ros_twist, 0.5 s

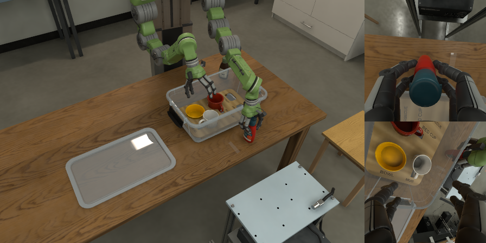R 583 -61 994, 37 16 -92, 70 60 39, 112, tips 19 -64 147, 18 64 147, -18 64 147, -18 -64 147. L 742 151 839, 20 4 -98, 24 -97 1, 29, tips 18 22 146, 18 -23 147, -18 -24 147, -18 23 147. Base. Camera 1581 -501 1939, -65 22 -72, 33 94 0

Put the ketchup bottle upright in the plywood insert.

right_twist: {linear: {x: 0.000, y: 0.000, z: 0.000}, angular: {x: 0.00, y: 0.00, z: 0.00}}
right_gripper: {position: 0.112}
right_thumb: {thumb_x: 0.000, thumb_y: 0.000, thumb_z: 0.000}
right_index: {index_x: 0.000, index_y: 0.000, index_z: 0.000}
right_middle: {middle_x: 0.000, middle_y: 0.000, middle_z: 0.000}
right_ring: {ring_x: 0.000, ring_y: 0.000, ring_z: 0.000}
left_twist: {linear: {x: 0.000, y: 0.000, z: 0.045}, angular: {x: 0.00, y: 0.00, z: 0.00}}
left_gripper: {position: 0.013}
left_thumb: {thumb_x: 0.001, thumb_y: -0.008, thumb_z: -0.005}
left_index: {index_x: 0.000, index_y: 0.012, index_z: -0.006}
left_middle: {middle_x: 0.000, middle_y: 0.012, middle_z: -0.006}
left_ring: {ring_x: 0.000, ring_y: -0.011, ring_z: -0.006}
cmd_vel: {linear: {x: 0.000, y: 0.000}, angular: {z: 0.000}}
